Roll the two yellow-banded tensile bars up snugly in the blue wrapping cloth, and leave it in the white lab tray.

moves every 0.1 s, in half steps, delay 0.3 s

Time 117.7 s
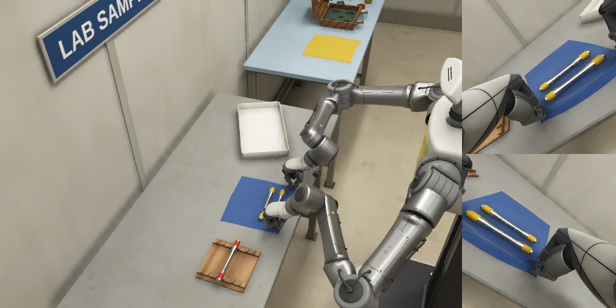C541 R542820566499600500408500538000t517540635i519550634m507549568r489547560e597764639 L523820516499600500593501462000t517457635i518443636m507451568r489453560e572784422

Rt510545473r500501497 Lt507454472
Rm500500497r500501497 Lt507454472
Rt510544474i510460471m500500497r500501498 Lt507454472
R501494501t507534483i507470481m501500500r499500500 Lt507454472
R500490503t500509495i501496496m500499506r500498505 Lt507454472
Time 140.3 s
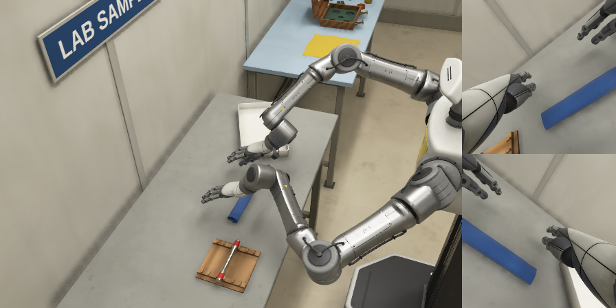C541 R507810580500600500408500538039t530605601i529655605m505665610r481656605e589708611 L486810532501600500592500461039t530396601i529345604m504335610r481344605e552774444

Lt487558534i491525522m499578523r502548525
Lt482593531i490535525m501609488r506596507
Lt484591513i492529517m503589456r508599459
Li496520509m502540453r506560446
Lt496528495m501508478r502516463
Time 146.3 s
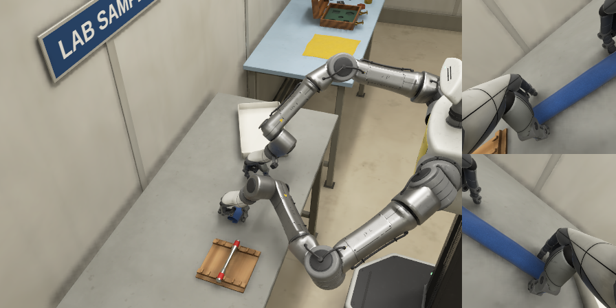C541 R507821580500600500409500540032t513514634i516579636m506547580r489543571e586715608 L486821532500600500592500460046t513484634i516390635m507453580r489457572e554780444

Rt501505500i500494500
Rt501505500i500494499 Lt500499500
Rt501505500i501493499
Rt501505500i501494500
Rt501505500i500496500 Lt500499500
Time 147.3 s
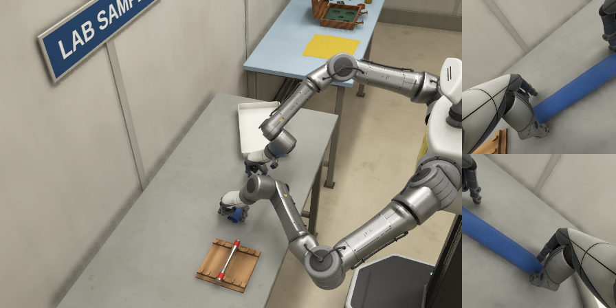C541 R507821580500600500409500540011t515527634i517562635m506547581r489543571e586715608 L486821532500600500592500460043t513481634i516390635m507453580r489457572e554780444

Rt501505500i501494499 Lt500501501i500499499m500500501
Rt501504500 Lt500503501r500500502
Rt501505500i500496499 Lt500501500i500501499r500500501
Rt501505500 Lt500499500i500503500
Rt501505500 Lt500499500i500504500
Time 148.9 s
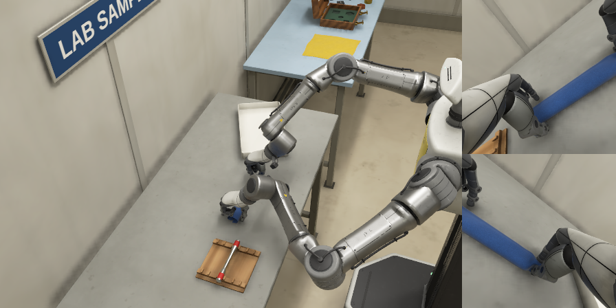C541 R507821580500600500409500540000t517540635i518555636m507547577r489543568e586715608 L486821532500600500592500460033t514479634i517406636m507453581r489457571e554780444

Rt507545474m500500497r500501497 Li501504500
Rt507545474m500500497r500501497 Lt500502500i500504500
Rt507545474m500500497r500501498 Lt500502500i500505500
Rt507545474m500501498 Li500505500
Rt507545474m500501498r500502499 Li500506500
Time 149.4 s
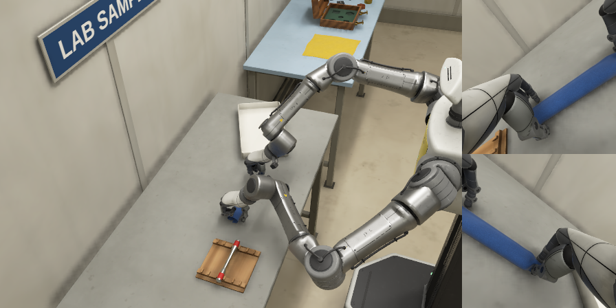C541 R507821580500600500409500540000t517541635i518556636m507547572r489544563e586715608 L486821532500600500592500460035t513485634i517413636m507453581r489457571e554780444

Rt507545474m500501499 Lt500501500i500506500
Rt507545474m500501499 Li500506500
Rt507545474 Li500506500
Rt507545474 Li500506500
Rt507545474 Li500506500
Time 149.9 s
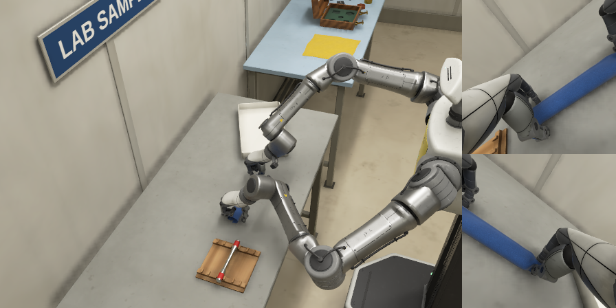C541 R507821580500600500409500540000t517541635i518556636m507548568r489546560e586715608 L486821532500600500592500460033t512486634i517420636m507453581r489457571e554780444

Rt507545474 Li500507500
Rt507545474 Li500507500
Rt507545474 Li500507500
Rt507545474 Li500507500
Rt507545474 Li501507500
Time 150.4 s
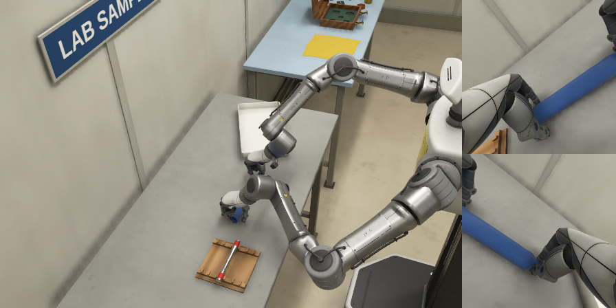C541 R507821580500600500409500540000t517541635i518556636m507549568r489547560e586715608 L486821532500600500592500460029t512487634i517429636m507453581r489457571e554780444

Rt507545474 Li501508499
Rt507545474 Li501508499
Rt507545474 Li501507499
Rt507545474 Li501506499
Rt507545474 Lt501489499i501508497m500500499
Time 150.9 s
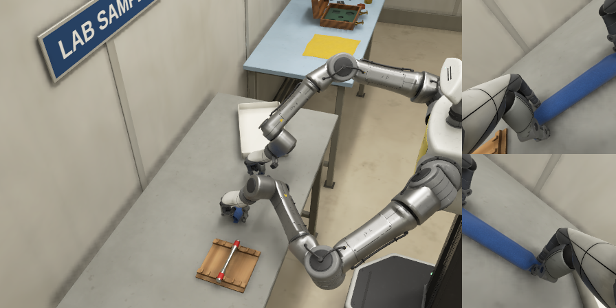C541 R507821580500600500409500540000t517541635i518556636m507549568r489547560e586715608 L486821532500600500592500460024t512487634i517440636m507453581r489457571e554780444

Rt507545474 Lt503471495i504522490m500500497r500499497
Rt507545474 Lt505456487i508534478m500500496r500500497
Rt507545474 Lt505458484i508534475r500500497
Rt507545474 Lt505460483i508531475m500500497r500500497
Rt507545474 Lt505459483m500500497r500500497
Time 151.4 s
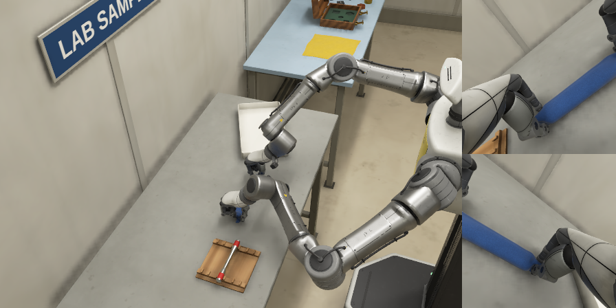C541 R507821580500600500409500540000t517541635i518556636m507549568r489547560e586715608 L486821532500600500592500460006t514476633i520454632m507453579r489456571e554780444

Rt507545474 Lt505459482m500500497r500500497
Rt507545474 Lt505458481m500500497r500499497
Rt507545474 Lt505458481m500500497r500499497
Rt507545474 Lt505458481m500500497r500499497
R504498501t507545474 L501496501t505458481m500500497r500499497
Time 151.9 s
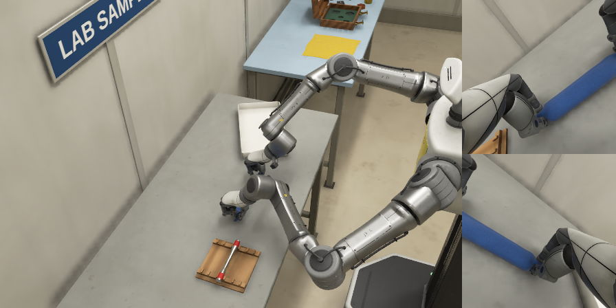C541 R507821580500600500409500540000t517541635i518556636m507549568r489547560e586715608 L486821531500600500592500460000t515471633i520457631m507453574r489456565e554780444

R504492501t507545474 L501490501t505458481m500499497
R504482501t507545474 L503482500t505457481r500499499
R504470501t507545474 L503470500t505457481m500499498r500499499
R504458501t507545474 L503460500t505457481e489472500
R506450503t507545474 L501448499t506457481i508532475e489470500
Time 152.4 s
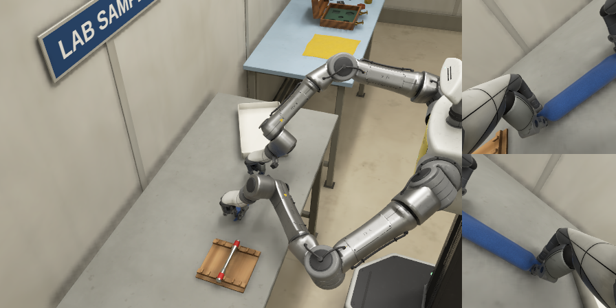C541 R507821580500600500409500540000t517541635i518556636m507549568r489547560e586715608 L486820532500600500592500460000t515470633i520457631m507453569r489455561e554779444

R504442504t507545474 L503440497t506457481e489472503
R503438503t507545474 L503438500t505457481e487470504
R504442501t507545474 L503440500t505458480
R504454501t507545474 L501454499t505458480
R504470501t507545474 L503470500t505458480
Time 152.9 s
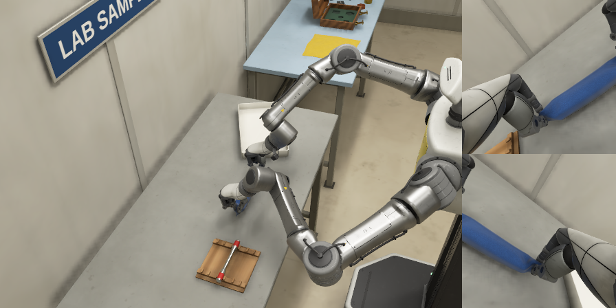C541 R507809580500600500409500540000t517541635i518556636m507549568r489547560e589707611 L486810531499600500592501460000t515469633i520456631m507452567r489454560e552773443

Rt507545474 L501484501t505458480
R501494501t507545474 L501492501t505458480
Rt507545474 Lt505458480
Rt507545474 Lt505458480
Rt507545474 Lt505458480
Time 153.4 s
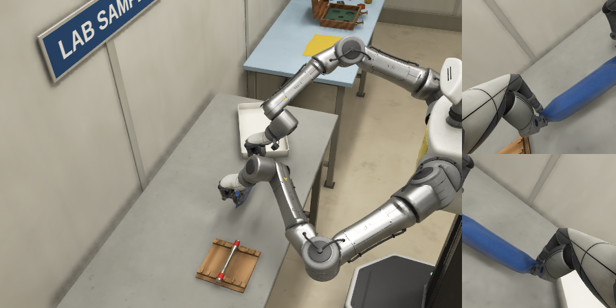C541 R507799580500600500409500540000t517541635i518556636m507549568r489547560e592702613 L486800531500600500592500460000t515469633i520456632m507452567r489454560e550768443

Rt507545474 Lt505458480
Rt507545474 Lt505458480
Rt507545474 Lt505458480
Rt507545474 Lt505458480
Rt507545474 Lt505458480
Rt507545474 Lt505458480
Rt507545474 Lt505458480
Rt507545474 Lt505458480
Rt507545474 Lt505458480
Rt507545474 Lt505458480
Rt507545474 Lt505458480
Rt507545474 Lt505458480
Rt507545474 Lt505458480
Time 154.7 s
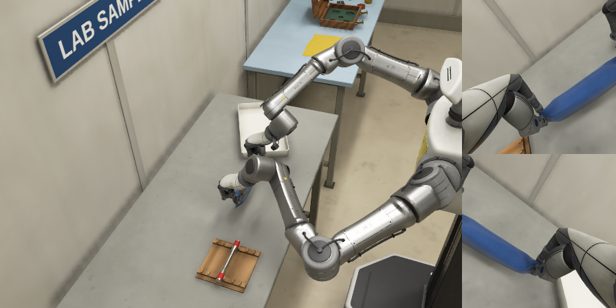C541 R507799580500600500409500540000t517541635i518556636m507549568r489547560e592702613 L486800531500600500592500460000t515469633i520456632m507452567r489454560e550768443

Rt507545474 Lt505458480
Rt507545474 Lt505458480
Rt507545474 Lt505458480
Rt507545474 Lt505458480
Rt507545473 Lt505458480
Rt507545473 Lt505458480
Rt507545474 Lt505458480
Rt507545474 Lt505458480
Rt507545474 Lt505458480i508533474 B500499500
Rt507545474 Lt505458480 B501494501
Rt507545474 Lt505458480 B504484504
Rt507545474 Lt505458480 B507473506
Rt507545474 Lt505458480 B510463508
Rt507545474 Lt505458480 B512454511
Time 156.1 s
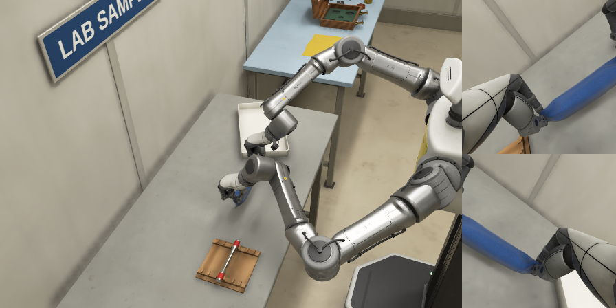C541 R507799581500600500408500540000t517541635i518556636m507549568r489547560e592702614 L486800531500600500592500460000t515469633i520456632m507452567r489454560e550768444

Rt507545474 Lt505458480 B514446513
Rt507545474 Lt505458480 B515441513
Rt507545474 Lt505458480 B516439514
Rt507545474 Lt505458480 B516437515
Rt507545474 Lt505458480 B516438514
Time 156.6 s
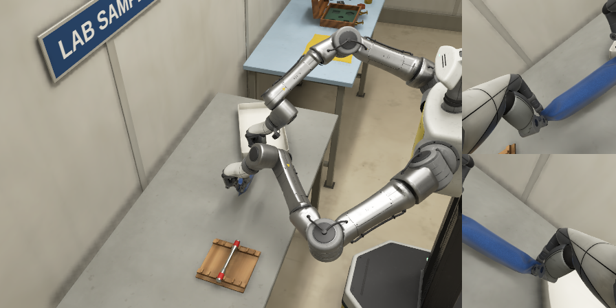C541 R509800597500600500407500537000t517541635i518556636m507549568r489547560e592702633 L489800547500600500593500463000t515469633i520456632m507452567r489454560e556768462

Rt507545474 Lt505458480 B515442513
Rt507545474 Lt505458480 B514448512
Rt507545474 Lt505458480 B512455510
Rt507545474 Lt505458480 B509464508
Rt507545474 Lt505458480 B506475506
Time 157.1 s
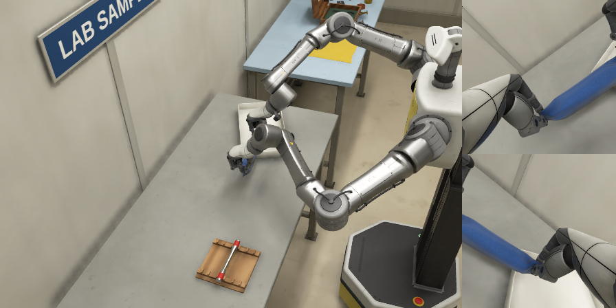C541 R510799623500600500405500532000t517541635i518556636m507549568r489547560e591702662 L493799572500600500595500468000t515469633i520456632m507452567r489454560e565768489

Rt507545474 Lt505458480 B503486503
Rt507545474 Lt505458480
Rt507545474 Lt505458480
Rt507545474 Lt505458480
Rt507545474 Lt505458480
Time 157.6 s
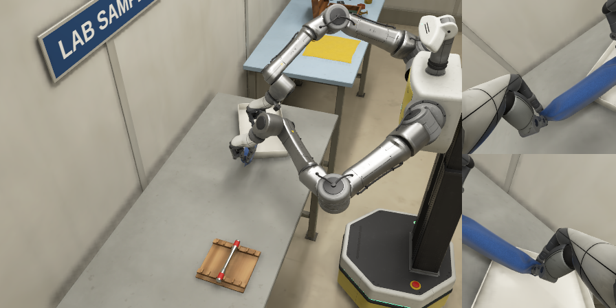C541 R510799636500600500404500529000t517541635i518556636m507549568r489547560e590702677 L494799585500600500596500471000t515469633i520456631m507452567r489454560e569768504

Rt507545474 Lt505458480
Rt507545474 Lt505458480
Rt507545474 Lt505458480
Rt507545474 Lt505458480
Rt507545474 Lt505458480
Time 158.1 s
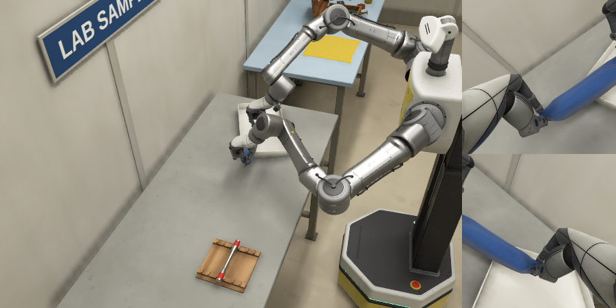C541 R510799635500600500404500529000t517541635i518556636m507549568r489547560e590702678 L494800584500600500596500471000t515469633i520456631m507452567r489454560e569768504

Rt507545474 Lt505458480
Rt507545474 Lt505458480
Rt507545474i510455470 Lt505458480
Rt507545474 Lt505458480
Rt507545474 Lt505458480
Rt507545474 Lt505458480
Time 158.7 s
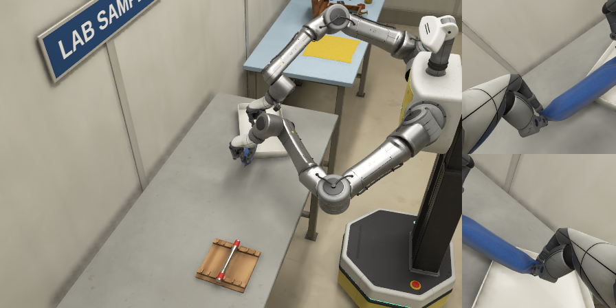C541 R510799635500600500404500529000t517541635i518556636m507549568r489547560e590702677 L494800584500600500596500471000t515469633i520456631m507452567r489454560e569768504

Rt507545474 Lt505458480
Rt507545474 Lt505458480
Rt507545474 Lt505458480
Rt507545474 Lt505458480
Rt507545474 Lt505458480
R503498511500498500500t507545474 L507496510500498500500t505458480
R504498524500494500500t507545474 L512496521500494500500t505458480
R504498544500490500500t507545474 L521496541500490500500t505458480
R503496564499486501500t507545474 L529498561500486500500t505458480
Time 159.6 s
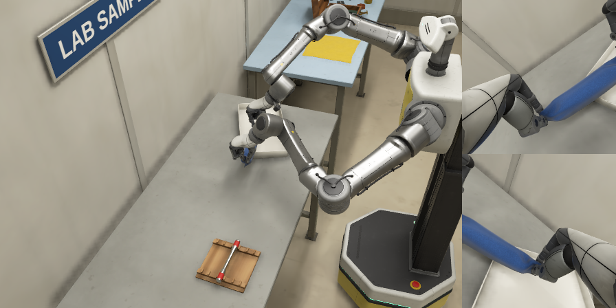C541 R510799636500600500404500529000t517541635i518556636m507549568r489547560e590702677 L494800584500600500596500471000t515469633i520456631m507452567r489454560e569768504

R503498578499484501500t507545474 L533498574497484500500t505458480
R503498586500482500500t507545474 L536496580497482500500t505458480
R502498588500480500500t507545474 L538498583500482500500t505458480
R505498585500480500500t507545474 L539498580500480500500t505458480
R505502579500482500500t507545474 L536502574500482500500t505458480e478512577
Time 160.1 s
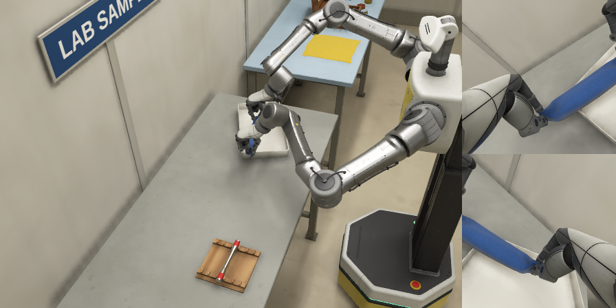C541 R510800651500600500402500518000t517541635i518556636m507549568r489547560e593702690 L501799598500600500598500483000t515469633i520456631m507452567r489454560e564771514

R503508572500484500500t507545474 L533506568500484500500t505458480e482510573
R503514561499486501500t507545474 L529514558499486499500t505458480e488512565
R502518548499488501500t507545474 L523518547499490499500t505458480
R502516534500492500500t507545474 L515514533500492500500t505458480
R503510520499496499500t507545474 L511510520t505458480
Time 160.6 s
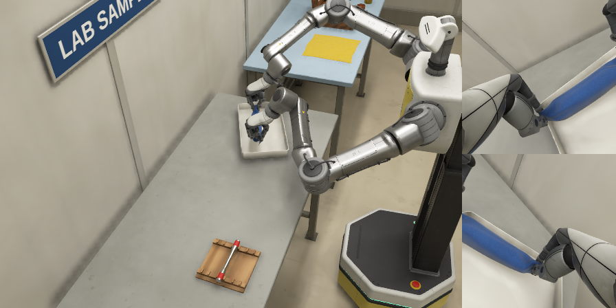C541 R510801672500600501400500500000t517541635i518556636m507549568r489547560e599707712 L510801619500600500600500500000t515469633i520456631m507452567r489454560e558775534

R503502509t507545474 L507504510t505457480
Rt507545474 Lt505457480
Rt507545474 Lt505457480
Rt507545474 Lt505457480
Rt507545474 L503496497500498500500t505457480
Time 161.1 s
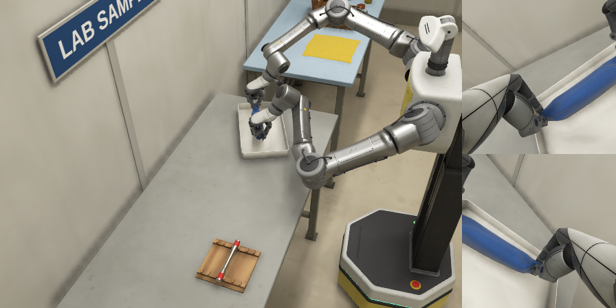C541 R510804679500600500400500495000t517541635i518556636m507549568r489547560e602713720 L513805626500600500600500505000t515469633i520456631m507452567r489454560e558778543

Rt507545474 Lt505457480
Rt507545474 Lt505457480
R503498497t507545474 Lt505457480i508533474
Rt507545474 Lt505457480
R503496497t507545474 Lt505457480
Rt507545474 Lt505457480
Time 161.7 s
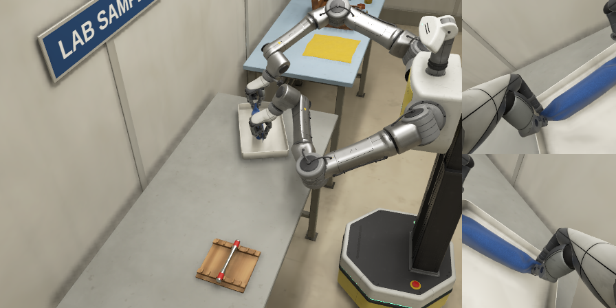C541 R510805679500600500400500495000t517541635i518556636m507549568r489547560e602713720 L513804625500600500600500505000t515469633i520456631m507452567r489454560e557778543

Rt507545474 Lt505457480
Rt507545474 Lt505457480
Rt507545474 Lt505457480
Rt507545474 Lt505457480
Rt507545474 Lt505457480
Rt507545474 Lt505457480
Rt507545474 Lt505457480
Rt507545474 Lt505457480
Rt507545474 Lt505457480
Rt507545474 Lt505457480
Rt507545474 Lt505457480
Rt507545474 Lt505457480
Rt507545474 Lt505457480
Rt507545474 Lt505457480
Rt507545474 Lt505457480
Rt507545474 Lt505457480
Rt507545474 Lt505457480
Rt507545474 L503498500t505457480
R507504499t507545474 L506504500t505457480
R513512499t507545474e496504496 L511512500t505457480
R520520500t507545474 L518520499t505457480
R525526500t507545474 L525528500t505457480
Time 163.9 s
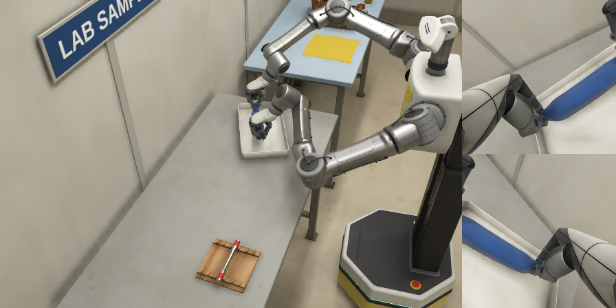C541 R510804679500600500400500495000t517541635i518556636m507549568r489547560e602713720 L513804625500600500600500505000t515469633i520456631m507452567r489454560e558778543

R531528500t507545474 L530530502t505457480
R534526500t507545474 L533526502t505457480
R531522500t507545474 L530522499t505457480
R525522500t507545474 L525522500t505457480
R516522499t507545474 L516522502t505457480
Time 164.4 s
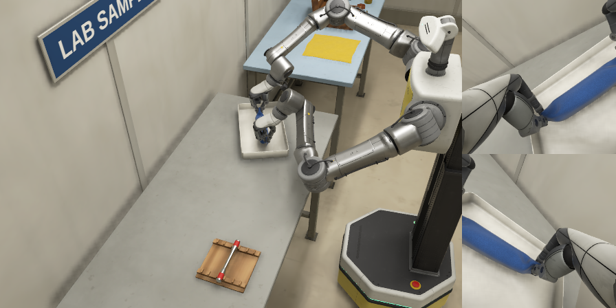C541 R515811679500600500400500495000t517541635i518556636m507549568r489547560e602712719 L518811626500600500600500505000t515469633i520456631m507452567r489454560e560783542

R507520496t507545474 L504520501t505457480
R501516496t507545474 L499516501t505457480
R499512496t507545474 L499510501t505457480i508533474
Rt507545474 L500504500t505457480
R501500499t507545474 Lt505457480
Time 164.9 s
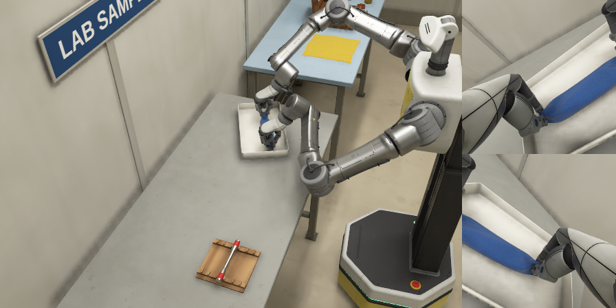C541 R520817679500600499400500495000t517541635i518556636m507549568r489547560e602713719 L522817626500600500600500505000t515469633i520456631m507452567r489454560e562788542

Rt507545474 Lt505457480
Rt507545474 Lt505457480
Rt507545474 Lt505457480
Rt507545474 Lt505457480
Rt507545474 L501500499t505457480
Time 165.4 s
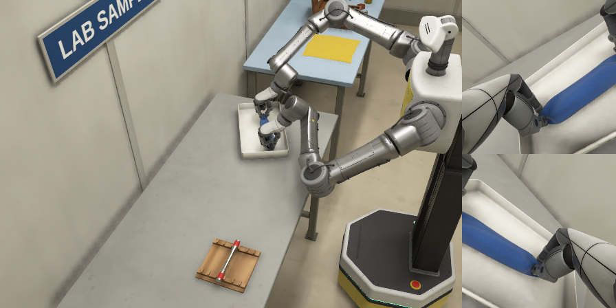C541 R519819679500600500400500495000t517541635i518556636m507549568r489547560e601714718 L522819626500600500600500505000t515469633i520456631m507452567r489454560e562788542

Rt507545474 Lt505457480
Rt507545474 L501500499t505457480
Rt507545474 Lt505457480
Rt507545474 L501498499t505457480
Rt507545474 Lt505457480
Rt506542477i509458473 Lt505460482i507530478m500500501r500500501
Rt502522490i504479489m500499504r500498504 Lt502476492i502510493m500501505r500501504
Rt497492499i499511500m500500507r500497508 Lt499500500i498477504m500502508r500503507
Rt496477500i498529501m500499511r500500508 Lt498513501i497463504m500500507r500502506
Rt496475500i498530500m500498506r500499506 Lt497517501i496460502m500500507r500501506
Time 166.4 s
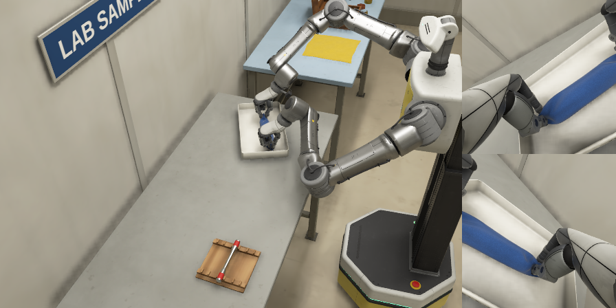C541 R519819679500600500400500495000t517541635i518556636m507549568r489547560e601714718 L522819626500600500600500505000t515469633i520456632m507452568r489454560e562788542

Rt497482500i499520499m500499504r500499504 Lt498514501i498477500m500500506r500500505
Rt499495500i500505499m500500502 Lt499504500i499493500m500500504
Ri500499500 Li500501500
Rt500501500 Li500502500
Li500501500
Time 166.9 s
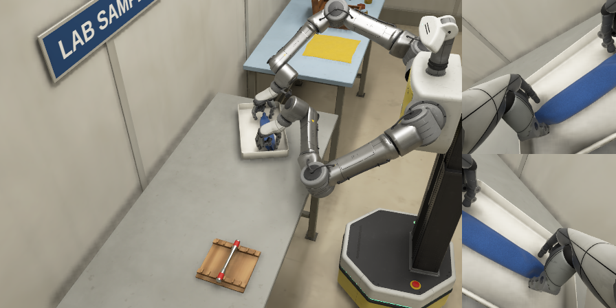C541 R519819679500600500400500495033t513517634i516585635m507547578r489544571e601714718 L522819626500600500600500505032t513483634i516414635m507453580r489456570e562788542

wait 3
R504496499 L501496499
R503490500 L501490499
R503480503 L503480497e493486498
R503468503 L503468494
R504454504 L503456492
R506444509e517476512 L506444492
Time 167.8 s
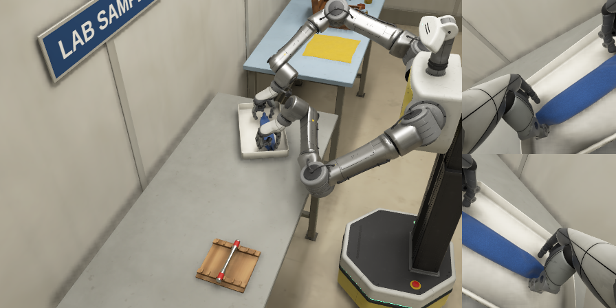C541 R519818679500600500400500495031t513518634i516584635m507547580r489543571e601714718 L522818626500600500600500505032t513482634i516416635m507453580r489456571e562788542

R511436511 L511434489e482454493
R524432513 L524428488e473428484
R545432515 L545432489e472412480
R562438515 L562438490e475402480
R571446515 L572444491e479402484
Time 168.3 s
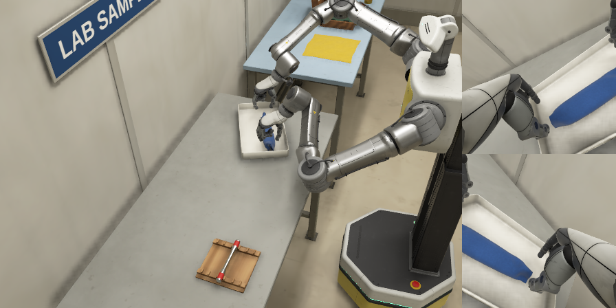C541 R520804681500600500400500495032t513518634i516583635m507547580r489543571e606706721 L523804624500600500600500505031t513482634i516416635m507453580r489456571e559780540

R569456514 L568454492e485410490
R552470511 L550468494e490426496
R531482506 L530480496e494446497
R513494502 L514492497
hold
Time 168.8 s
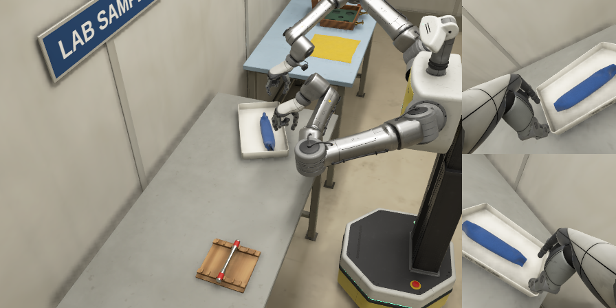C541 R536789686499600500400499495032t513518634i516583635m507547580r489543571e621693729 L540790621499600500600501505031t513482634i516416635m507453580r489456571e553756535

hold
hold
R504498499
hold
hold
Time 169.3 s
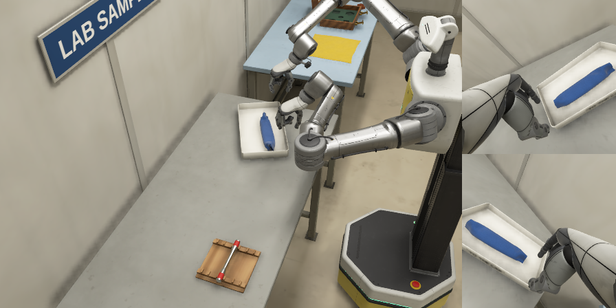C541 R539788686500600500400500495032t513518634i516583635m507547580r489543571e624692731 L542788621500600500600500505031t513482634i516416635m507453580r489456571e552749535

hold
hold
hold
hold
hold
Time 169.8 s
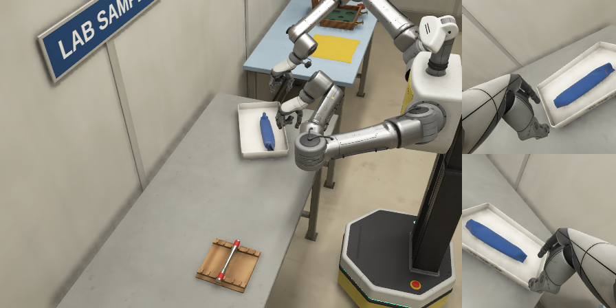C541 R539788686500600500400500495032t513518634i516583635m507547580r489543571e624692731 L542788621500600500600500505031t513482634i516416635m507453580r489456571e552749535

hold
hold
hold
hold
hold
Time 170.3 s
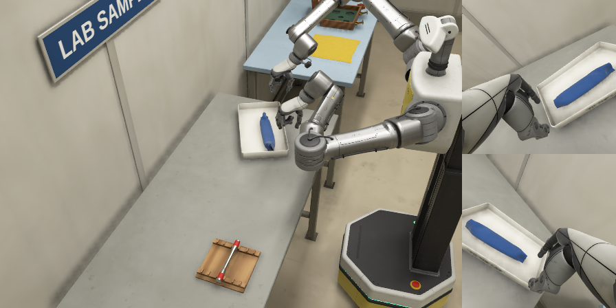C541 R539788686500600500400500495032t513518634i516583635m507547580r489543571e624692731 L542788621500600500600500505031t513482634i516416635m507453580r489456571e552749535

done
